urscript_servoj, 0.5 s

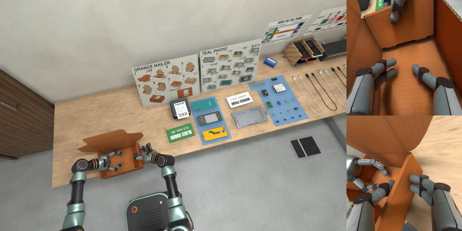R joints -9 5 92 57 -56 53, 478 -114 57, 50 66 -57, 46 -75 -47, 29, tips 0 -27 145, 12 19 146, -12 19 146. L joints 6 -8 76 38 -77 -21, 466 8 25, 11 -71 -70, -95 13 -28, 32, tips 0 24 145, 12 -24 147, -12 -25 147. Torso joints 864. Base. Camera 221 -301 1094, 39 -7 -92, -24 -97 -3
servoj([-0.1499, 0.0860, 1.6144, 0.9922, -0.9802, 0.9234]) # right
rq_move(196) # right
set_thumb([0.000, -0.027, 0.145]) # right
set_index([0.012, 0.019, 0.146]) # right
set_middle([-0.012, 0.019, 0.146]) # right
servoj([0.1086, -0.1465, 1.3194, 0.6643, -1.3419, -0.3685]) # left
rq_move(191) # left
set_thumb([0.000, 0.024, 0.145]) # left
set_index([0.012, -0.024, 0.147]) # left
set_middle([-0.012, -0.025, 0.147]) # left
set_torso([0.864])
set_base([0.000, 0.000, 0.0000])

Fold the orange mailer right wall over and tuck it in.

servoj([-0.1267, 0.1181, 1.5677, 1.1063, -1.0196, 0.8684]) # right
rq_move(228) # right
set_thumb([0.000, -0.023, 0.145]) # right
set_index([0.012, 0.010, 0.143]) # right
set_middle([-0.012, 0.014, 0.144]) # right
servoj([0.1032, -0.1431, 1.2972, 0.6557, -1.3156, -0.3936]) # left
rq_move(166) # left
set_thumb([0.000, 0.037, 0.148]) # left
set_index([0.012, -0.025, 0.146]) # left
set_middle([-0.012, -0.024, 0.147]) # left
set_torso([0.863])
set_base([0.000, 0.000, -0.0004])
